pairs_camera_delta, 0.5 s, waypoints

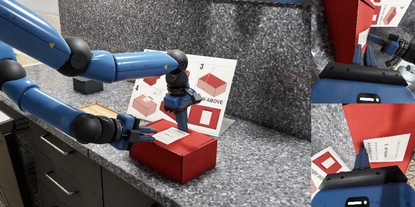R 88 74 1158, 13 88 45, -71 40 -58, 0. L -16 92 1068, 72 12 68, 26 -96 -11, 12. Base. Camera 576, 0 -94 -34

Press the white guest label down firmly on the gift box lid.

R: position x=+0 y=+2 z=+0 rotation rx=-0.1 ry=+0.0 rz=+0.0 | L: position x=-41 y=+29 z=+16 rotation rx=-0.4 ry=+11.3 rz=+5.0 | base forward=+0 left=+0 turn_left=+0.0
